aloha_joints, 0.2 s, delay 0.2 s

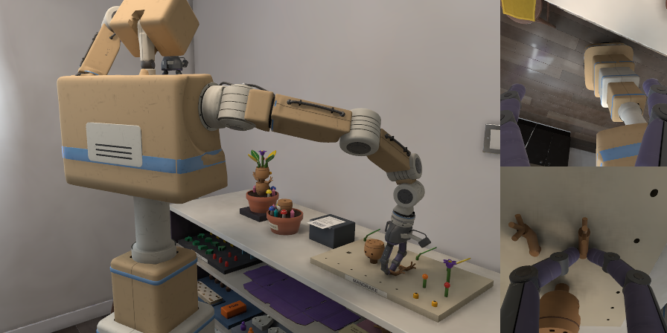R joints 69 67 -107 53 -52 24 -75, 316 -600 36, 7 16 -98, -92 39 0, 7, tips 0 -13 146, 0 11 147. L joints 152 4 -146 70 -83 71 -143, 404 243 505, 0 0 -100, 0 -100 0, 126, tips 0 75 146, 0 -74 147. Torso joints 587. Base. Camera -841 -809 565, 85 49 -20, 50 -87 -1
[2.647, 0.067, -2.550, 1.216, -1.444, 1.246, -2.498, 1.00, 0.000, 0.075, 0.146, 0.000, -0.074, 0.147, 1.205, 1.175, -1.876, 0.923, -0.902, 0.422, -1.305, 0.06, 0.000, -0.013, 0.146, 0.000, 0.011, 0.147, 0.587, 0.000, 0.000, 0.000]

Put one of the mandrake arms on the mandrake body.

[2.648, 0.070, -2.548, 1.219, -1.444, 1.244, -2.498, 1.00, 0.000, 0.075, 0.146, 0.000, -0.074, 0.147, 1.367, 1.273, -1.845, 1.081, -1.069, 0.330, -1.308, 0.00, 0.000, -0.007, 0.144, 0.000, 0.004, 0.143, 0.587, 0.000, 0.000, 0.000]
